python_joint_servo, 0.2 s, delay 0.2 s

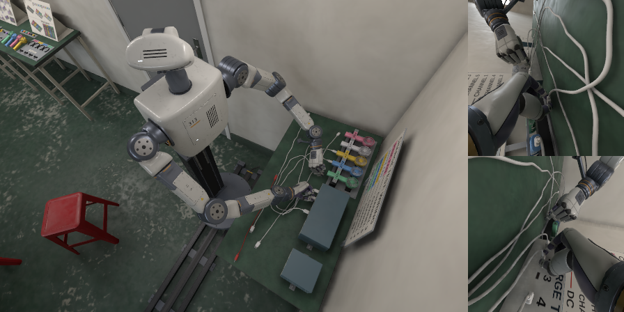R joints 48 -1 -100 57 -39 -9 34, 547 197 50, 78 24 -58, -28 96 2, 2, tips 15 35 124, 16 59 125, 6 45 62, -10 43 56, -22 41 51. L joints 1 46 -25 74 -57 31 35, 506 355 14, 68 4 -73, -17 98 -10, 1, tips 15 -35 123, 16 -57 126, 7 -45 63, -10 -44 55, -22 -42 50. Torso joints 860. Base. Camera 647 -280 1214, -41 30 -86, 73 68 -11
right.servo_j([0.841, -0.009, -1.742, 0.992, -0.675, -0.165, 0.590])
right.gripper.move(0.002)
right.move_thumb(0.015, 0.035, 0.124)
right.move_index(0.016, 0.059, 0.125)
right.move_middle(0.006, 0.045, 0.062)
right.move_ring(-0.010, 0.043, 0.056)
right.move_little(-0.022, 0.041, 0.051)
left.servo_j([0.013, 0.809, -0.440, 1.297, -0.993, 0.534, 0.618])
left.gripper.move(0.001)
left.move_thumb(0.015, -0.035, 0.123)
left.move_index(0.016, -0.057, 0.126)
left.move_middle(0.007, -0.045, 0.063)
left.move_ring(-0.010, -0.044, 0.055)
left.move_little(-0.022, -0.042, 0.050)
torso.move(0.860)
base.move(0.000, 0.000, 0.000)

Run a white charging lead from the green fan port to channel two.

right.servo_j([0.841, -0.009, -1.743, 0.991, -0.675, -0.163, 0.590])
right.gripper.move(0.000)
right.move_thumb(0.018, 0.068, 0.108)
right.move_index(0.024, 0.022, 0.102)
right.move_ring(-0.010, 0.043, 0.055)
right.move_little(-0.021, 0.041, 0.051)
left.servo_j([0.016, 0.806, -0.441, 1.290, -0.993, 0.537, 0.615])
left.gripper.move(0.000)
left.move_thumb(0.020, -0.060, 0.113)
left.move_index(0.021, -0.032, 0.113)
left.move_ring(-0.011, -0.044, 0.055)
left.move_little(-0.022, -0.042, 0.051)
